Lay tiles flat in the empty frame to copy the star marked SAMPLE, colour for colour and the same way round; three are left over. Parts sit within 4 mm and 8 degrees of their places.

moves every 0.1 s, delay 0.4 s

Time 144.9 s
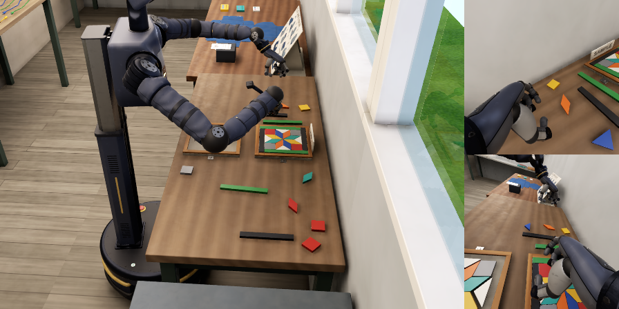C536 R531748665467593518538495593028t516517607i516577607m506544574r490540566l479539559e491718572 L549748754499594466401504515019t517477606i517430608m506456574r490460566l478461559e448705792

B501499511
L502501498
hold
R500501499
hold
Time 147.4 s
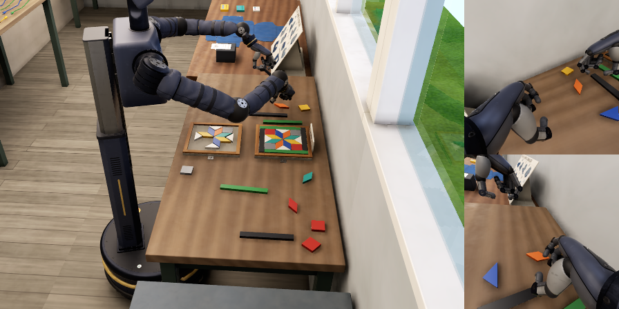C536 R554763721477594527571497571021t517522606i517572608m506544574r490540566l479539559e504718624 L539748768502594466400504505019t517477606i517430608m506456574r490460566l478461559e435705795

R504504504500502499500e502492504
hold
hold
hold
hold
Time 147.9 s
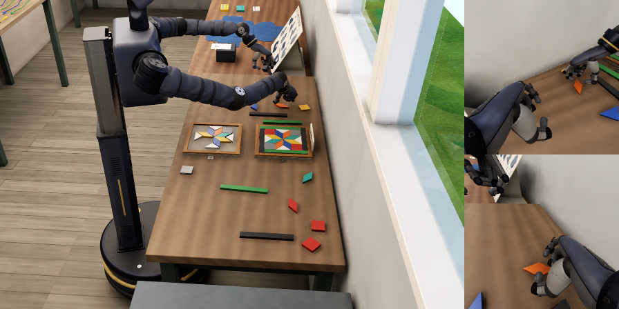C536 R559769729480594528577497564021t517522606i517572607m506544574r490540566l479539559e503715635 L539748768502594466400504505019t517477606i517430608m506456574r490460566l478461559e435705795

hold
R499507500
R499512500500501500500e500499501
R499515501e499499503
R500514501500501499500e499499503
R500512500e500499502
R501507499e502497501
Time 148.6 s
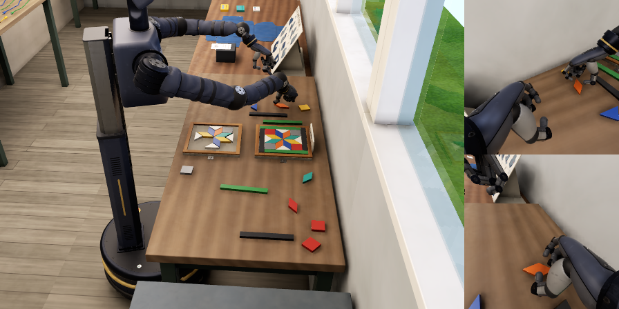C536 R558771729481594528577497563021t517522606i517572607m506544574r490540566l479539559e502716636 L539748768502594466400504505019t517477606i517430608m506456574r490460566l478461559e435705795

R501504500e502496500
Re503495500
hold
hold
hold
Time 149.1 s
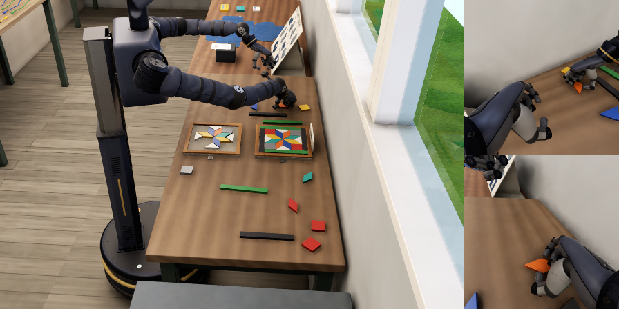C536 R558776729482594529578496562021t517522606i517572607m506544574r490540566l479539559e502715637 L539748768502594466400504505019t517477606i517430608m506456574r490460566l478461559e435705795

Rt500505500i500495500
hold
hold
Ri500495500
Rt500497500i500499500
Rt500500499i501497499m500500499r500500499
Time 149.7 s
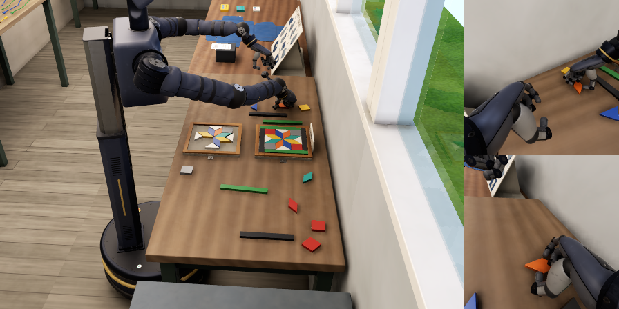C536 R558776729482594529578496562018t517524606i517570607m506544574r490540566l479539559e502715637 L539748768502594466400504505019t517477606i517430608m506456574r490460566l478461559e435705795

Rt500502498m500500497r500500497l500500498
Rt500504499i501496499
R500497500t500504499i500496499m500500497r500500497l501500497
R500490500t500504499i500494498m500500497r500500497
R498484497500498500500t501505498i501493497m500500497l501501498e510488487
R493481492500496500500t500506498i501492497m500500497r500500497l500501498
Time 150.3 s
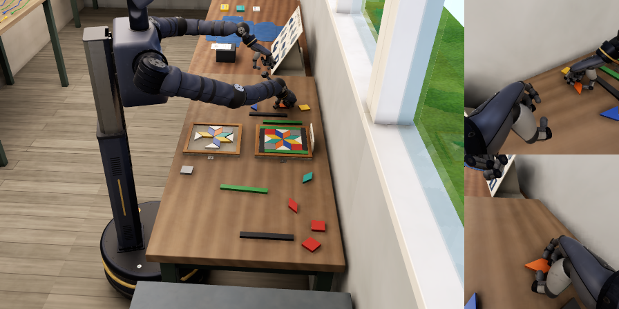C536 R558776729482594529578496562015t517525606i518567607m506544572r490540564l478539558e502715637 L539748768502594466400504505019t517477606i517430608m506456574r490460566l478461559e435705795

R484483483500491500500
R474489474500485501500m500500497r500500497l500500498
R467494465500481501500
R461497460500478501500m500500497r500501498l500501498
R458498458500476501500
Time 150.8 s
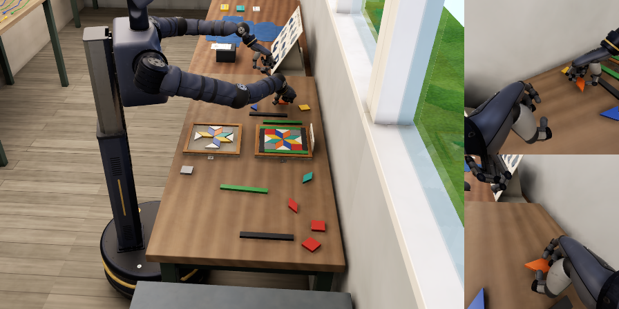C536 R555768726480594527574496567015t517525607i517567608m506544567r490540560l479540555e506711628 L539748768502594466400504505019t517477606i517430608m506456574r490460566l478461559e435705795

R457498458500475501500e497501454
R457499458500475501500m500501499r499501499l500501498e495500458
R457500458500475501500e493501462
R457501458500475501500e491501465
R457502458500475501500m500501499r500501499e490500467
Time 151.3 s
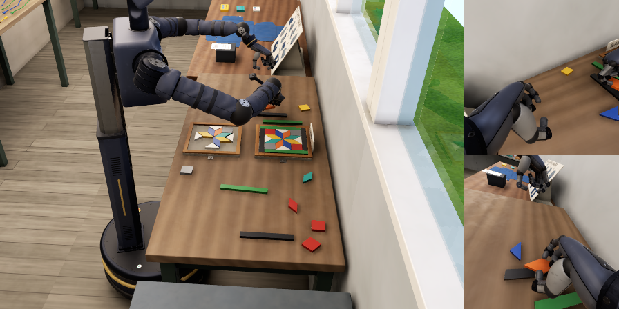C536 R534766705471594517543496590015t517525607i517566608m506544564r490541557l478541552e507714602 L539748768502594466400504505019t517477606i517430608m506456574r490460566l478461559e435705795

R457502458500475501500e490499470
R457503458500475501500e490499472
R457504458500475501500e489499474
R457505458500475501500e489497475
R457506457500475501500
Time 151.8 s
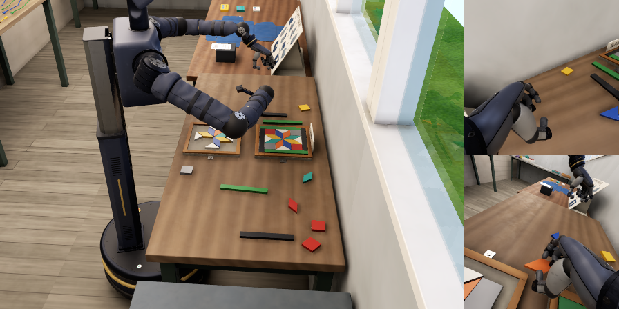C536 R512766682467594503500497600015t517525607i517566608m506545563r490542556l478542551e502715583 L539748768502594466400504505019t517477606i517430608m506456574r490460566l478461559e435705795

R456506457499475501500
R459506461499477501500
R465506466500480501500
R473505474500484501500
R481504482500489501500
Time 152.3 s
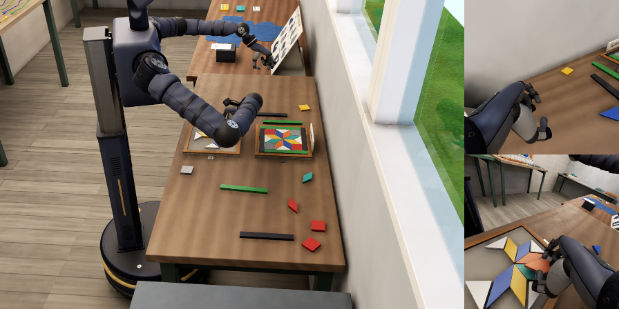C536 R489767659469594488457497590016t517525607i517566608m506545562r490542556l478542551e495714570 L539748768502594466400504505019t517477606i517430608m506456574r490460566l478461559e435705795

R489503489500493500500
R494502494t499505498i501494498r500501500
R497502498499498501500t500503498i501496499m500499501r500500501l501499501
Rm500499503r500500502l501499502
R500501501500500500500t500503498r500499502
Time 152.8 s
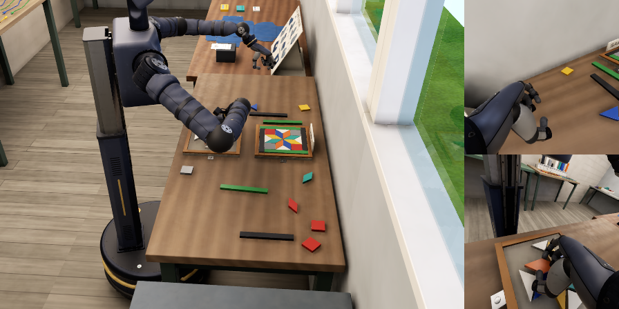C536 R476769646472594481435496576016t517525607i517566608m506545562r490542556l478542551e491714563 L539748768502594466400504505019t517477606i517430608m506456574r490460566l478461559e435705795

Rm500500503r500500502l500499502
hold
hold
R501502500500501501500
hold
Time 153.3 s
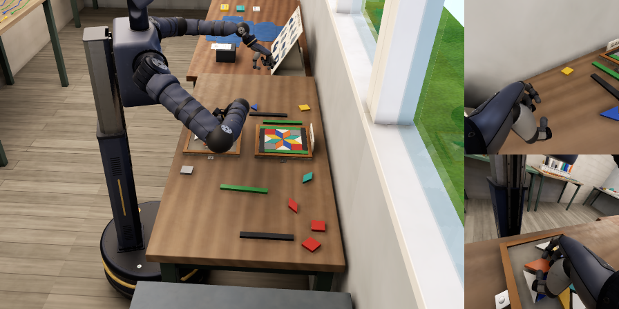C536 R475769646472594480434497575015t517526607i518567609m506545566r490542558l478541553e491714564 L539748768502594466400504505019t517477606i517430608m506456574r490460566l478461559e435705795

R501503501501501501500
R500504501
R500506500
R500506500
R500504500
R500503500
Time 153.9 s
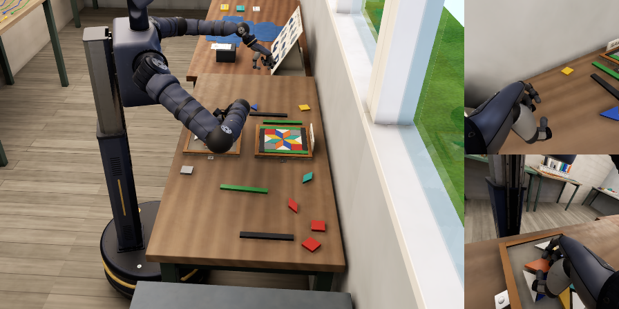C536 R475770646471594481435495576015t517526607i518567609m506545566r490542559l478540553e490715564 L539748768502594466400504505019t517477606i517430608m506456574r490460566l478461559e435705795

R501502500
R502502500
R502502501i501494497
R502502501m500500499
Rt499503499i501493497r500500499l500501499
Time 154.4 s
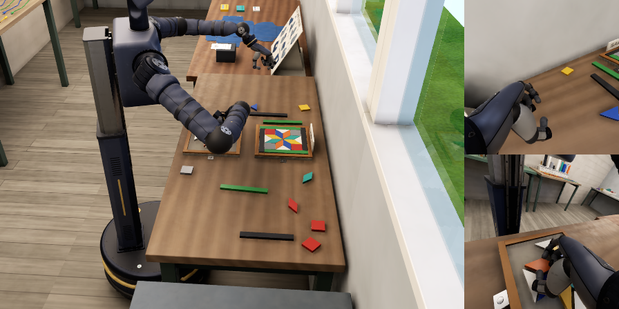C536 R475772646471594481436495576015t517526606i518567609m506545566r490542559l478540553e490715564 L539748768502594466400504505019t517477606i517430608m506456574r490460566l478461559e435705795

Rt499504499m500500498r500500498
Rt499505498i501492496m500500498r500501498l500501498
Ri501491496m500500498r500501498
hold
hold
